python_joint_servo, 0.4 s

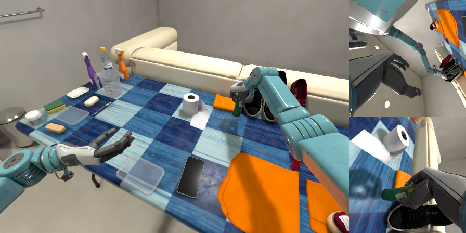R joints 64 36 -13 44 35 -60 -43, 666 -540 861, 6 -38 -92, 96 29 -6, 21, tips 15 24 125, 22 62 126, 4 60 125. L joints 50 40 -53 98 -25 48 12, 490 21 999, 55 -83 -2, 79 53 -32, 72, tips 15 -4 125, 21 -90 126, 4 -90 125. Torso joints 258. Head -19 41. Camera 167 -28 1320, 71 -25 -66, -33 -95 0
right.servo_j([1.114, 0.625, -0.227, 0.771, 0.618, -1.046, -0.751])
right.gripper.move(0.021)
right.move_thumb(0.015, 0.024, 0.125)
right.move_index(0.022, 0.062, 0.126)
right.move_middle(0.004, 0.060, 0.125)
left.servo_j([0.875, 0.703, -0.933, 1.703, -0.432, 0.839, 0.203])
left.gripper.move(0.072)
left.move_thumb(0.015, -0.004, 0.125)
left.move_index(0.021, -0.090, 0.126)
left.move_middle(0.004, -0.090, 0.125)
torso.move(0.258)
head.move(-0.333, 0.722)

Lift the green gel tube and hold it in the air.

right.servo_j([1.142, 0.630, -0.134, 0.899, 0.733, -1.313, -0.575])
right.gripper.move(0.007)
right.move_thumb(0.017, 0.048, 0.118)
right.move_index(0.020, 0.046, 0.120)
right.move_middle(0.004, 0.054, 0.123)
left.servo_j([0.941, 0.687, -0.949, 1.622, -0.487, 0.952, 0.158])
left.move_thumb(0.015, -0.003, 0.125)
